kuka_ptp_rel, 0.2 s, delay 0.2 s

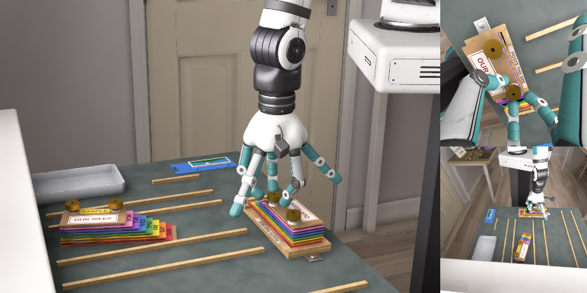R joints -44 32 131 1 17 95, 331 261 829, -1 0 -100, 62 -79 0, 35, tips 0 -26 147, 111 -36 131, 15 20 146, -15 21 146, -111 -36 131. Torso joints 711. Base. Camera 386 1228 1264, 4 -94 -34, -100 -4 0

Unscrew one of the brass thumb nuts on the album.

PTP_REL {A1 -0.20, A2 -0.02, A3 0.04, A4 -0.94, A5 -0.35, A6 23.74}
GRIP(33.3)
SET_thumb({thumb_x 0.0, thumb_y 2.5, thumb_z 0.4})
SET_middle({middle_x -0.9, middle_y -1.7, middle_z 0.3})
SET_ring({ring_x 1.0, ring_y -1.6, ring_z 0.0})
